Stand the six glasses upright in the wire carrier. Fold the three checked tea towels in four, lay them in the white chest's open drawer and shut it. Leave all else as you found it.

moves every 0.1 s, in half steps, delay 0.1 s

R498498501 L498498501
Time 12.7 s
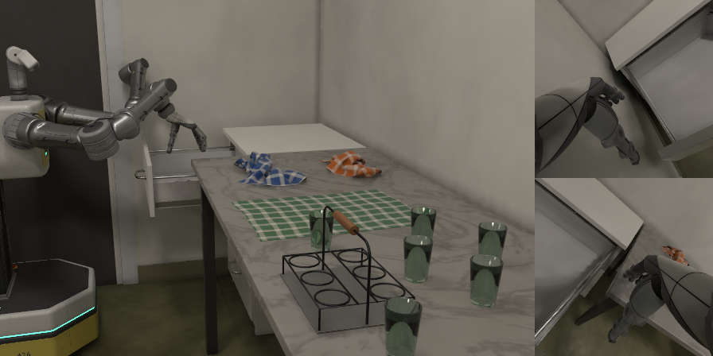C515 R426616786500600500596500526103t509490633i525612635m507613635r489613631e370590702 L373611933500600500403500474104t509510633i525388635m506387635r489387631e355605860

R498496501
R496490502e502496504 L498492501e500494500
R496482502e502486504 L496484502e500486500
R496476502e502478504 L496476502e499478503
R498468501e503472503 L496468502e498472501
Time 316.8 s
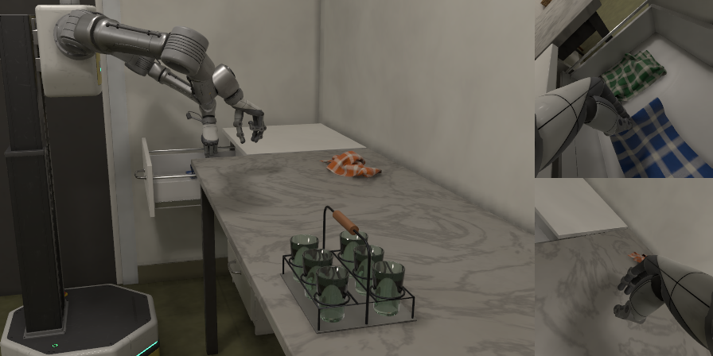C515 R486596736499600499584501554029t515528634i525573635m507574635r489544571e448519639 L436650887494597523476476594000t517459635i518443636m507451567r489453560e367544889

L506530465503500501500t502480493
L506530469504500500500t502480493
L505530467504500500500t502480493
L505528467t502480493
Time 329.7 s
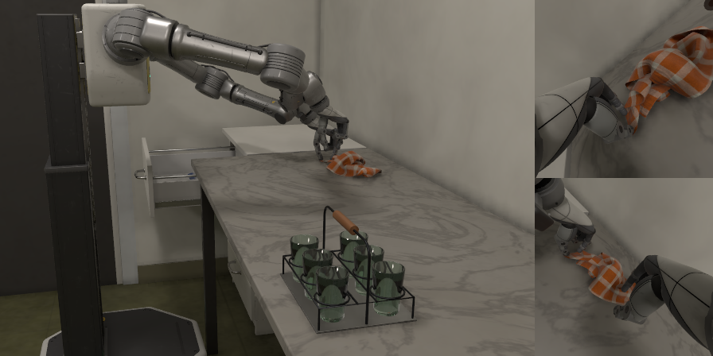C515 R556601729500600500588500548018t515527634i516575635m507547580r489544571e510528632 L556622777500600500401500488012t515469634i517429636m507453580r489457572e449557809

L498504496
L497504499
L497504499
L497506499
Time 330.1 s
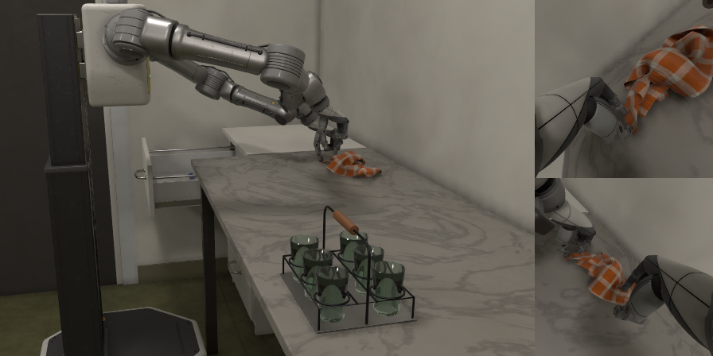C515 R556601729500600500588500548018t515527634i516575635m507547580r489544571e510528632 L556623776500600500401500488012t515469634i517429636m507453580r489457572e449558808

L497504499
hold
hold
Li499500500
hold
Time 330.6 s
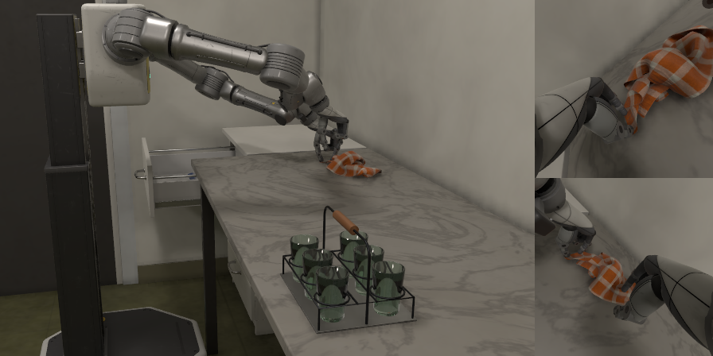C515 R555601729500600500588500548018t515527634i516575635m507547580r489544571e510529632 L556623776501600500401500488012t515469634i516429636m507453580r489457572e449558808

Lt501498500i500503500
Lt501495500i501506500
hold
Lt501495500i501506500
Lt501496500i501506500
Lt501496500i501506500
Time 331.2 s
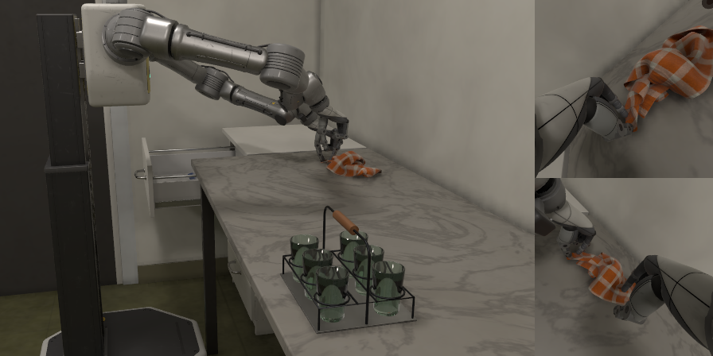C515 R556601729500600500588500548018t515527634i516575635m507547580r489544571e510529632 L556623776501600500401501488005t516465634i517435636m507453580r489457572e449558808

Lt501496500i501506500
Lt501496500i501506500
Lt501496500i501506499
Lt501495500i501507498
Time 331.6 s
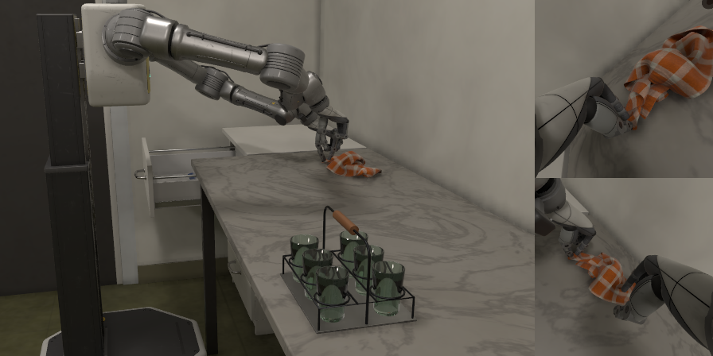C515 R556601729500600500588500548018t515527634i516575635m507547580r489544571e510529632 L556623776501600500401501488000t517461634i518441636m507453580r489457572e449558808

Lt501495500
L498502501t500497499i500504499
L498504501t501492497i501509497m500500499r500500498
Lt502488495i502514495m500500496r500500497
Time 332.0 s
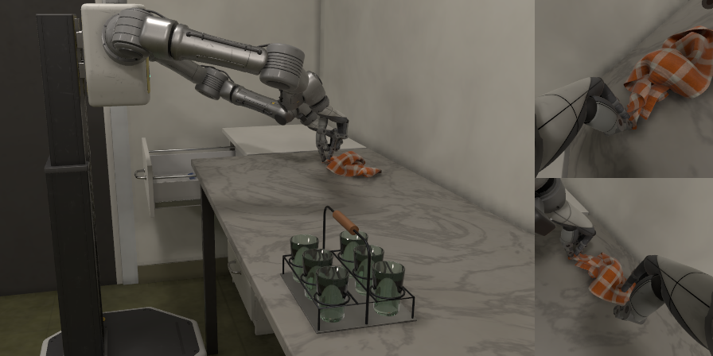C515 R555601729500600500588500548018t515527634i516575635m507547580r489544571e510529632 L556623776500600500401500488000t517459635i518443636m507453580r489457572e449558808

Lt501486495i502514495r500500497
Lt502486495m500500497r500500497
Lt502486495m500500497r500500497
Lt501485495m500500497r500500497
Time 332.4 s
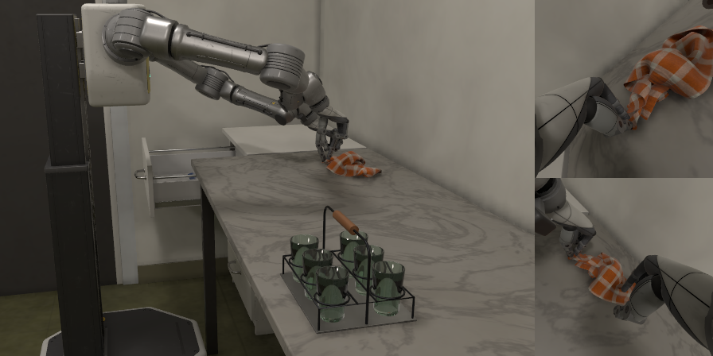C515 R556601729500600500588500548018t515527634i516575635m507547580r489544571e510529632 L556623776500600500401500488000t517460635i518445635m507453576r489456568e449558808

Lt502485495m500500497r500500497
Lt502484495m500500497r500499497
Lt502484495m500500497r500499497
L496502500t502483495i503514495m500500497r500499497
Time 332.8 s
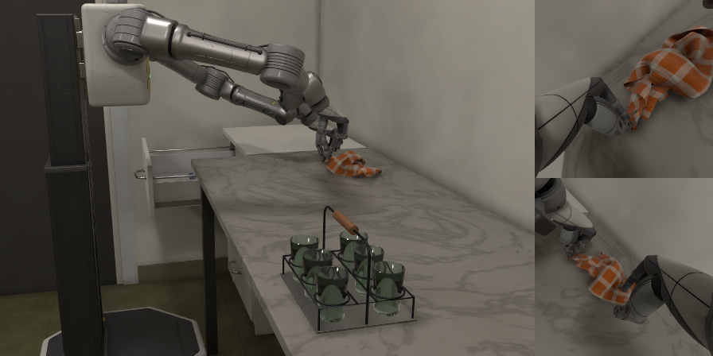C515 R556601729500600500588500548018t515527634i516575635m507547580r489544571e510529632 L557623776500600500401500488000t517461635i518446635m507453573r489456564e449558808

L493490503500508500500t502482494i503515494m500500497r500499498
L490474507500516500500t502482494m500499498r500499498
L486456513500522500500t502482494m500499498r500499499
L479450516501528502500t502483494r500499499
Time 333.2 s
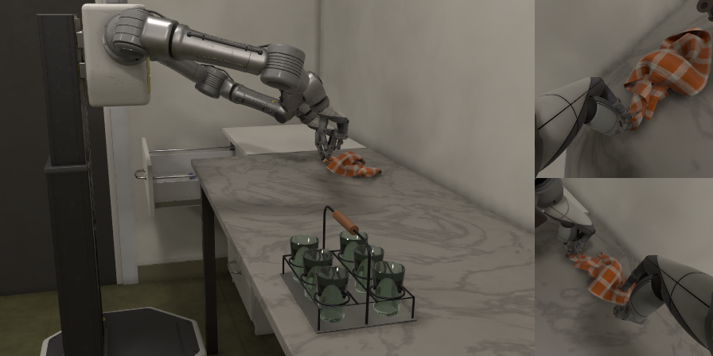C515 R556601729500600500588500548018t515527634i516575635m507547580r489544571e510529632 L556622777500600500400500491000t517460635i521446636m507453569r489455561e449556810

R497498499 L470456522500530500500t502483494
L464466529500532500500t502483494
L459474535500532500500t502483494
L457474536500532500500t502483494
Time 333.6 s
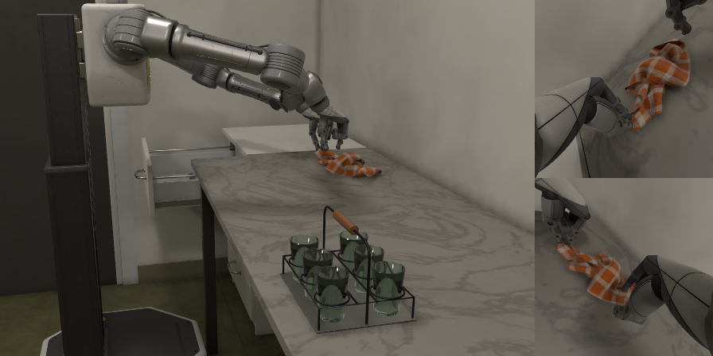C515 R556601729500600500588500548018t515527634i516575635m507547580r489544571e510529632 L550613781500600500401500515000t517459635i522446636m507452568r489454560e444548820

L456476534501530502500t502483494
L458476534499530503500t502483494
L460478533498528501500t502483494
L464478529500526500500t502483494
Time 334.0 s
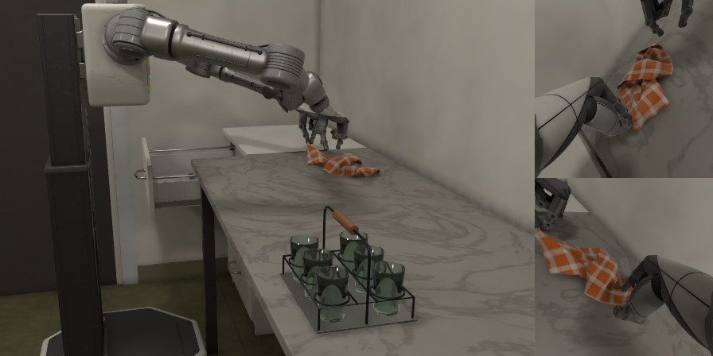C515 R556601729500600500588500548018t515527634i516575635m507547580r489544571e510529632 L541608789500600501407500536000t517459635i522446636m507452568r489454560e437539830

L470482522501522502500t502483494e492464517
L478486514498516501500t502483494e496472511
L488492507498508501500t502483494
Lt502483494
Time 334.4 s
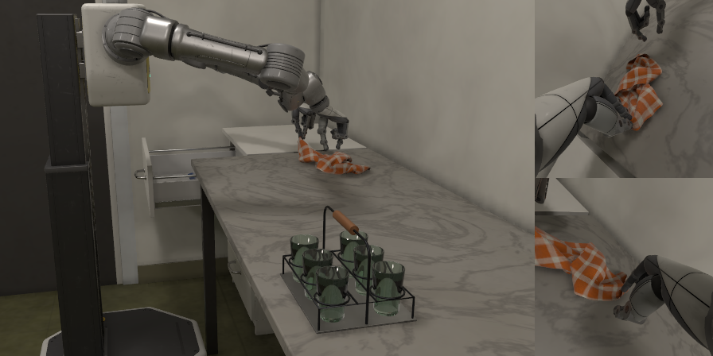C515 R556601729500600500588500548018t515527634i516575635m507547580r489544571e510528632 L535605794501600500414500551000t517459635i522446636m507452568r489454560e433532835

Lt502483494
Lt502483494
Lt502483494
Rt500501500i500499500 Lt502483494
R498500501502508499500t501504500i500496500 L497498497t502483494
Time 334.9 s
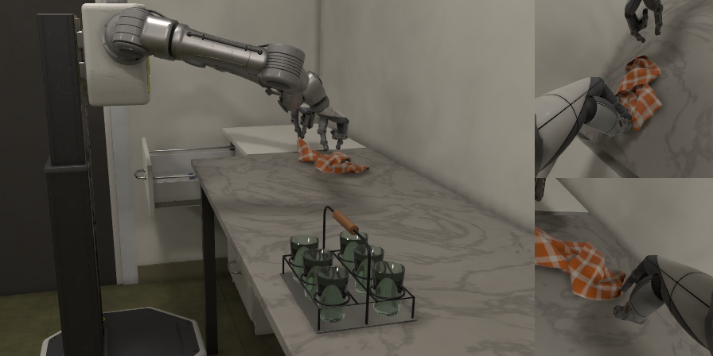C515 R556601729500600500588500548018t515527634i516575635m507547580r489544571e510528632 L535604794500600500414500552000t517459635i522446636m507452568r489454560e433531835

R497504503502518499500 Lt502483494
R497508508500526500500t501504500i500496500 Lt502483494
R496510511499530498500t500501500i500499500 Lt502483494
R494510511499534498500t500503499i500496499r500500499e498518545 Lt502483494
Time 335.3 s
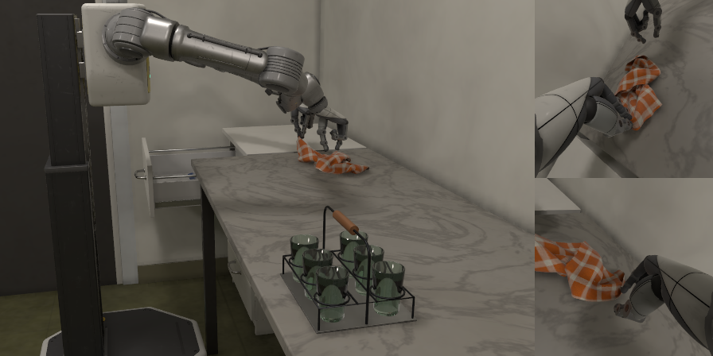C515 R555602730500600501592500540013t515530634i516571635m507547580r489544571e510531635 L535604794500600500414500552000t517459635i522446636m507452568r489454560e433531835

R495510509500534500500t500499500i500499500r500499500e498514545 Lt502483494
R498508510500534500500r500499500 Lt502483494
R496510511500534500500t500503499i501496499m500500499r500500499 Lt502483494
R496510511500534500500t500510498i501490497m500500497r500500497 Lt502483494
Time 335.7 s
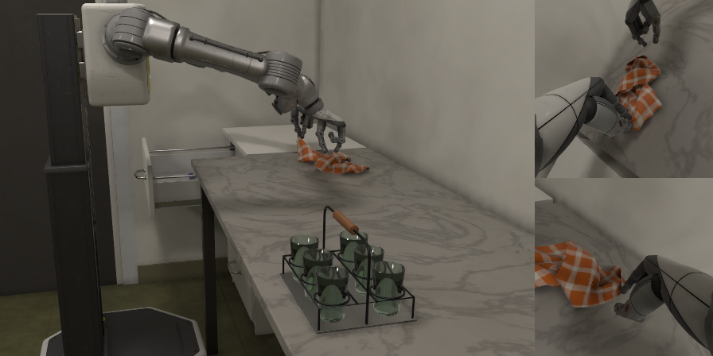C515 R555605733500600501599500514011t515531634i517570635m507547580r489543571e509534643 L535604794500600500414500552000t517459635i522446636m507452568r489454560e433531835

R496510511499534498500t501513497i502487496m500500496r500500497 Lt502483494
R496510511499534498500t500510498r500500497 Lt502483494
R496510511500534500500t498492502i498509503m500500503r500500503 Lt502483494
R495510509498534501500t498490503i498511504m500500502e488510553 Lt502483494
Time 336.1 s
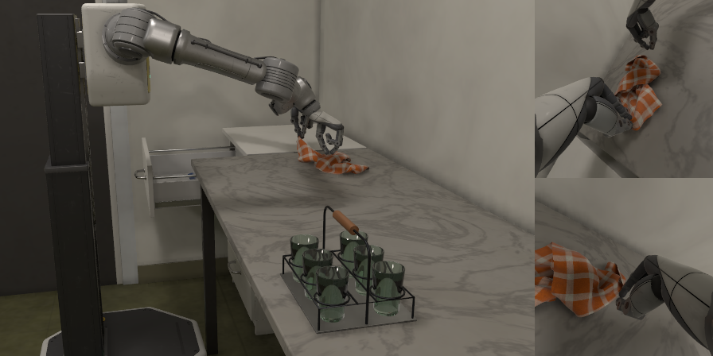C515 R555607735500600501600500491000t517541632i518559632m507547576r489543568e507539652 L535605794500600500414500552000t517459635i522446636m507452568r489454560e433531835

R495510509497534499500m500500502 Lt502483494
R496508511499534498500m500500502 Lt502483494
R496508511500534500500 Lt502483494
R496510511500534500500 Lt502483494
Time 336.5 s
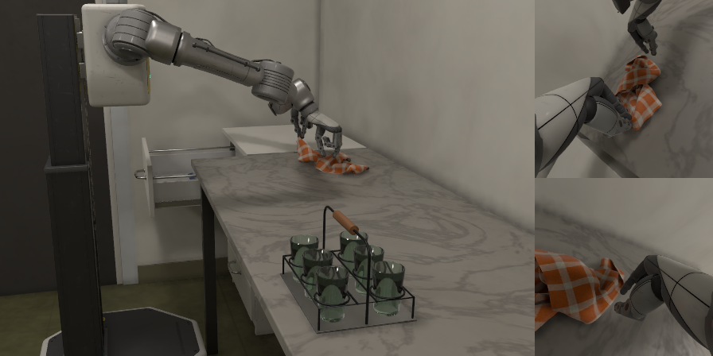C515 R554610738500600500593500464008t516533634i517568636m507547579r489543572e504542662 L535605794500600500414500552000t517459635i522446636m507452568r489454560e433531835

R496516511500532500500 Lt502483494
R496530511499530498500 Lt502483494
R496542511499528498500 Lt502483494
R493542509499522498500 Lt502483494
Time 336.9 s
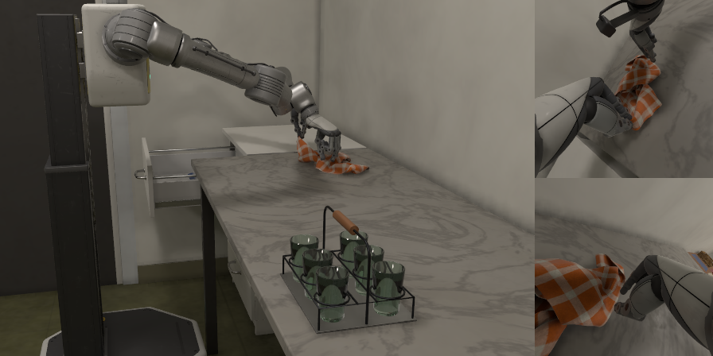C515 R554614741500600500582500442009t516532634i517568636m507547581r489543572e499545674 L535604794500600500414500552000t517459635i522446636m507452568r489454560e433531835

R494534507500516500500 Lt502483494
R496520502502510499500 Lt502483494
Lt502483494
Lt502483494
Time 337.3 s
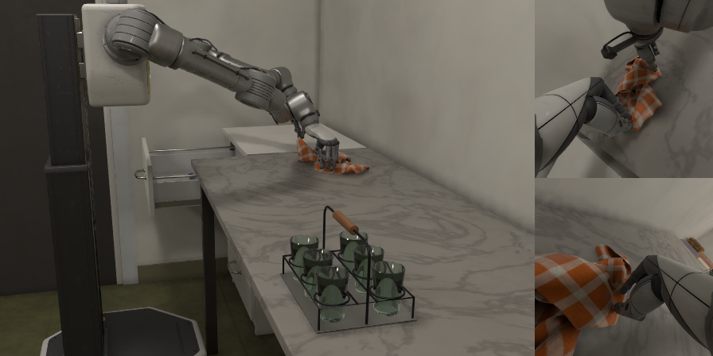C515 R553622743500600500573500432009t516532634i517568636m507547581r489543572e492549683 L535605795500600500414500552000t517459635i522446636m507452568r489454560e433531835

Lt502483494
Lt502483494
Lt502483494
R497498497 Lt502483494
R497500497 Lt502483494
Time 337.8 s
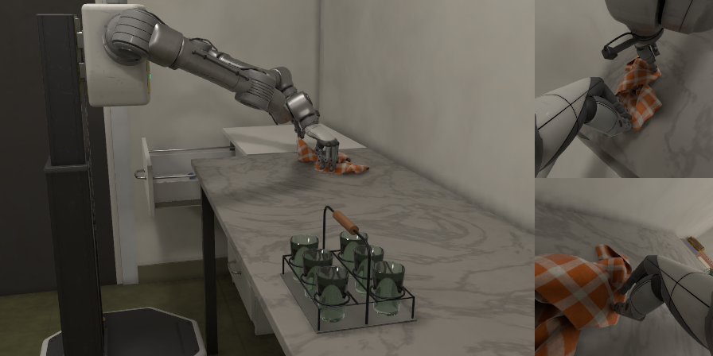C515 R553622743500600501573500432009t516532634i517568636m507547581r489543572e492549683 L535605794500600500414500552000t517459635i522446636m507452568r489454560e433531835

R497502497 Lt502483494
R498502496 Lt502483494
R498502496 Lt502483494
R498502494 Lt502483494
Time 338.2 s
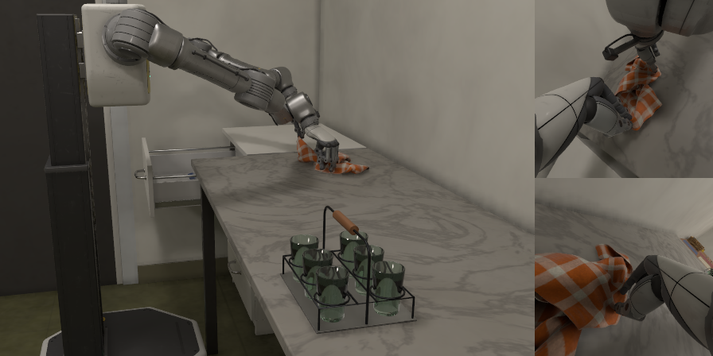C515 R553623743500600501573500432009t516532634i517568636m507547581r489543572e492549683 L535604794500600500414500552000t517459635i522446636m507452568r489454560e433531835

R500502491 Lt502483494
R507502486 L499498498t502483494
R512502482t500501500i499501500 Lt502483494
R511502480i499502500 Lt502483494
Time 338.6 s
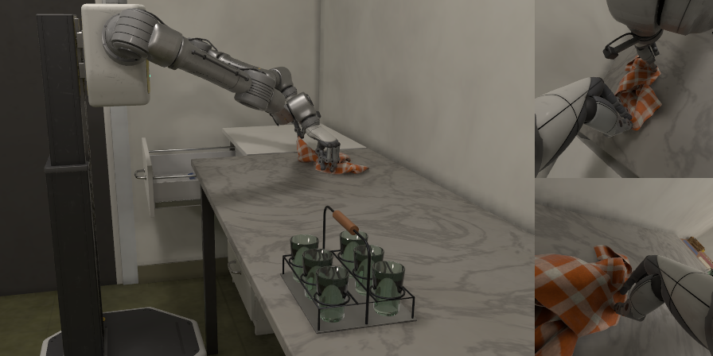C515 R554623741500600501573500432009t515532634i517568635m507547581r489543572e492549683 L535604795500600500414500552000t517459635i522446636m507452568r489454560e433531835

R511500480 Lt502483494
R512500482 Lt502483494
R514500481 Lt502483494
R514500481 Lt502483494
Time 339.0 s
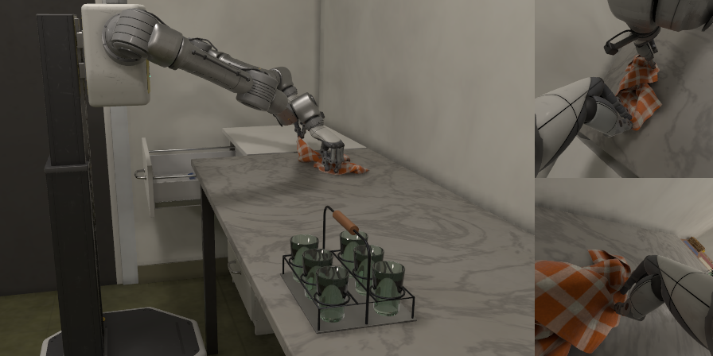C515 R557623738500600501573500432009t516532634i516569635m507547581r489543572e493549680 L535604795500600500414500552000t517459635i522446636m507452568r489454560e433531835

R512500482 Lt502483494
R512500482 Lt502483494
R511500480 Lt502483494
R511500480 Lt502483494
